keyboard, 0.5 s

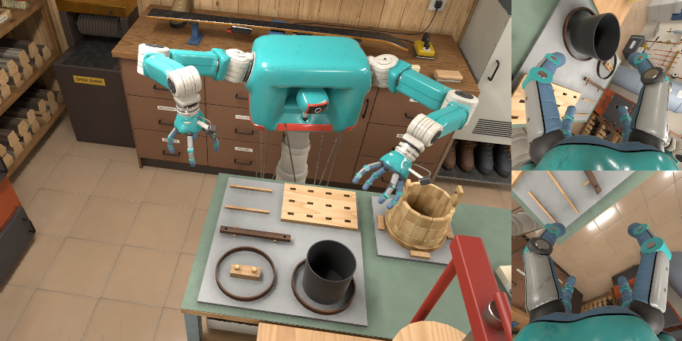R -138 768 894, 7 100 -4, -100 6 -5, 109, tips 0 -62 123, 61 0 124, 0 61 124, -61 0 124. L 364 800 775, -56 70 -44, 4 -50 -86, 110, tips 0 62 124, 61 0 124, 0 -62 124, -61 0 123. Base. Camera 1060, 3 69 73, 100 -5 0

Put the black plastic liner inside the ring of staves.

R> d102 f26 s74 k14 q5 l21 x30 thumb 0 8 1 index -14 0 0 middle 0 -14 0 ring 14 0 0 L> a17 r21 s30 k2 j2 x20 thumb 0 -4 1 index -10 0 0 middle 0 10 0 ring 10 0 0
